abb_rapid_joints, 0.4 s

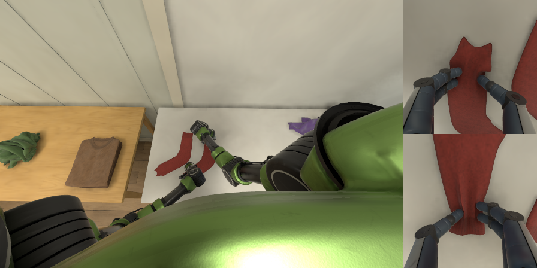R joints -17 7 72 -36 -97 -63, 462 -168 18, 0 0 -100, 15 99 0, 24, tips 0 -21 145, 12 20 146, -12 20 146. L joints -64 -15 95 -41 -77 -89, 264 1 17, 0 0 -100, 95 31 0, 31, tips 0 22 145, 12 -22 146, -12 -28 146. Torso joints 771. Base. Camera 91 -16 955, 42 -12 -90, -26 -97 0
T_ROB_R: MoveAbsJ [-17.4,6.9,71.8,-35.6,-97.5,-62.6], vmax, fine, tool0;
T_ROB_R: g_MoveTo 23.7;
T_ROB_R: Set_thumb [0.0,-20.5,145.2];
T_ROB_R: Set_index [11.5,20.1,146.4];
T_ROB_R: Set_middle [-11.5,20.5,146.3];
T_ROB_L: MoveAbsJ [-64.2,-15.1,94.5,-40.7,-76.9,-89.1], vmax, fine, tool0;
T_ROB_L: g_MoveTo 30.5;
T_ROB_L: Set_thumb [0.0,22.2,145.1];
T_ROB_L: Set_index [11.5,-22.3,146.1];
T_ROB_L: Set_middle [-11.5,-28.5,146.0];
Set_torso [770.7];
Set_base [0.0,0.0,0.0];

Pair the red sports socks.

T_ROB_R: MoveAbsJ [-17.4,7.1,71.2,-35.5,-97.1,-62.4], vmax, fine, tool0;
T_ROB_R: g_MoveTo 11.5;
T_ROB_R: Set_thumb [0.0,-14.3,145.1];
T_ROB_R: Set_index [11.5,12.4,146.4];
T_ROB_R: Set_middle [-11.5,14.3,146.2];
T_ROB_L: MoveAbsJ [-64.2,-15.0,94.2,-40.8,-76.8,-89.0], vmax, fine, tool0;
T_ROB_L: g_MoveTo 22.5;
T_ROB_L: Set_thumb [0.0,15.9,145.6];
T_ROB_L: Set_index [11.5,-17.4,147.1];
T_ROB_L: Set_middle [-11.5,-28.9,146.3];
